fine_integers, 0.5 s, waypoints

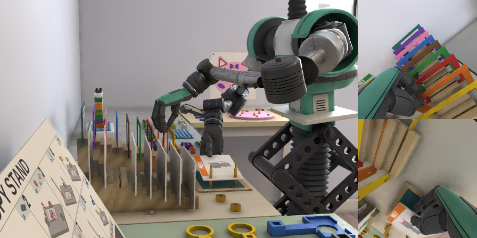R 359 112 54, 14 98 -17, 12 -18 -98, 0, tips 15 41 124, 20 54 125, 4 53 125, -12 52 122, -27 51 110. L 497 71 139, 17 0 -98, -98 2 -17, 0, tips 15 -39 124, 22 -52 126, 5 -53 125, -12 -53 122, -28 -49 109. Base. Camera 663 1334 391, -17 -97 -17, -99 17 1
35934,11154,5403,-17437,5,-2077,0,1517,4051,12391,2046,5403,12497,422,5279,12522,-1228,5151,12179,-2740,5069,10959,49686,7069,13854,-21131,21495,-1895,0,1543,-3926,12416,2161,-5211,12564,456,-5276,12526,-1226,-5251,12207,-2779,-4877,10868,0,0,0

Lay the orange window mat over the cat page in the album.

36027,10790,4204,-19777,839,-1413,253,1522,3758,12411,2071,5648,12521,408,5564,12518,-1229,5471,12182,-2739,5385,10958,49623,7128,23506,-20557,23102,-1319,0,1666,-5413,11919,2062,-4319,12266,469,-4897,12354,-1265,-4960,12107,-2771,-4873,10869,6,-3,0
